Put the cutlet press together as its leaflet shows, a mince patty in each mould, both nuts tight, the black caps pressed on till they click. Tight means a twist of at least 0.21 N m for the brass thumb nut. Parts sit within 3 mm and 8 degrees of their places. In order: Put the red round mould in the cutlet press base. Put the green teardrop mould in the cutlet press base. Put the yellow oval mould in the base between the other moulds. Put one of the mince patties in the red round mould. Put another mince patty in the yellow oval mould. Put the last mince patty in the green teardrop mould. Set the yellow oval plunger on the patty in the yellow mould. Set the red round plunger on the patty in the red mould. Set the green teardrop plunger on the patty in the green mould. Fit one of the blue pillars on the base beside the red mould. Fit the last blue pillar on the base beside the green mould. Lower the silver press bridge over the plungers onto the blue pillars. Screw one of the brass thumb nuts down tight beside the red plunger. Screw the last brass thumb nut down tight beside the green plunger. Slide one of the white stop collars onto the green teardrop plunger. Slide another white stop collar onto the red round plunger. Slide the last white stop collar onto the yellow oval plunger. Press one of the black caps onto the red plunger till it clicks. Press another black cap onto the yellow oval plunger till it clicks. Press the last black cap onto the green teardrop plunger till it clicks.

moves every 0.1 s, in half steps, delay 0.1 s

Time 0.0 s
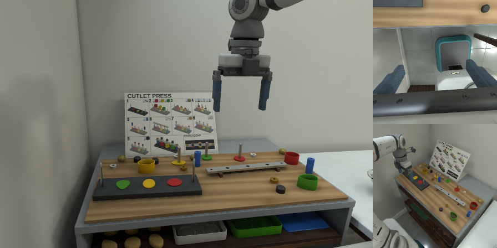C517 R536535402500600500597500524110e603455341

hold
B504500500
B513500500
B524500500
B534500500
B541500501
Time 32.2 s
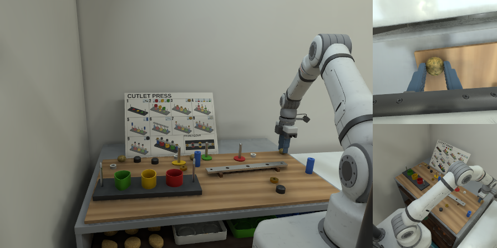C517 R616611522500600500516500401031e608498446

R487464490
R457454471501496502500
R426456451500492500500
R407458436500490500500
R397460431500490500500
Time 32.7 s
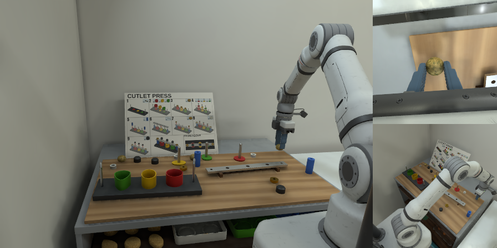C517 R605602515500600500519500402031e601487437

R395462427498490501500
R393462429498488501500
R392464427498488501500
R392466427498490501500
R392468427498490501500
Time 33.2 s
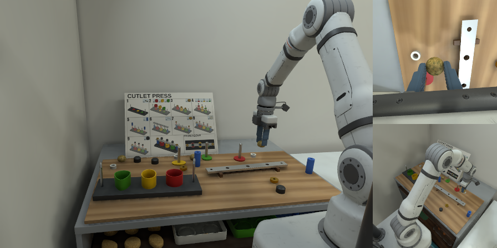C517 R581593498500600500528500404031e591476425

R393468429500488500500
R392470427500488500500
R390470428498488501500
R390472428498488501500
R390474428498490501500
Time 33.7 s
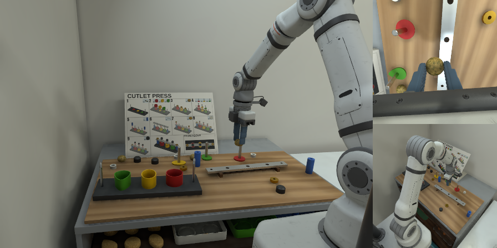C517 R550584478500600500539500408031e579468408

R391474425498490501500
R392476427498488501500
R390480428498488501500
R388484428498488501500
R386488426500490500500
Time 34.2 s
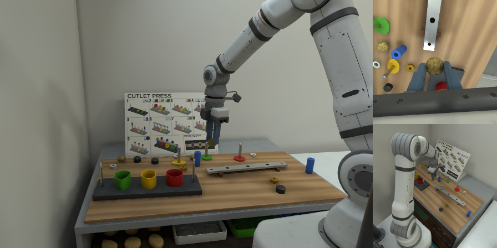C517 R524579460500600500547500412031e572466400

R390498428500490500500
R401518435498490501500
R415540447498490501500
R447550468
R477548487
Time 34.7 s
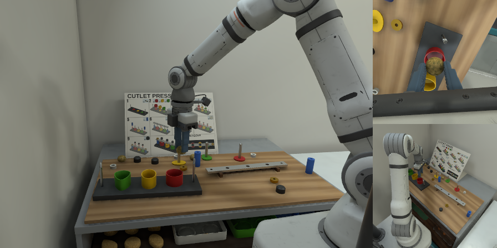C517 R498581443501600500555500417031e559469395

R496530498
hold
hold
hold
R501526502
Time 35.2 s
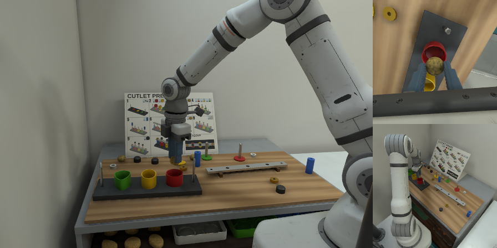C517 R495588441501600500556500417031e555472397

R500550503
R500560503
R498548501
R500528500
R500510500501500502508
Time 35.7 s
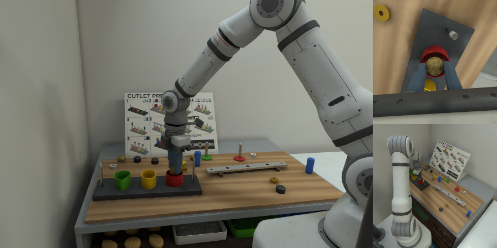C517 R495598441501600500556499417031e550476400

hold
hold
hold
hold
hold
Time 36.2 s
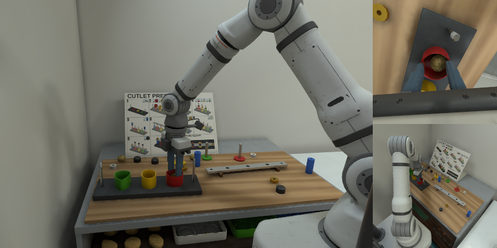C517 R495600441500600500556500417039e550476401

hold
hold
R500498500
R500494500500500500461
hold
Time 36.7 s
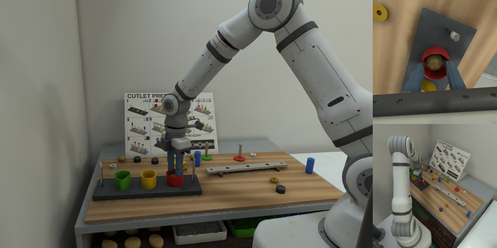C517 R495600441500600500556500417039e550476401

hold
hold
hold
hold
hold
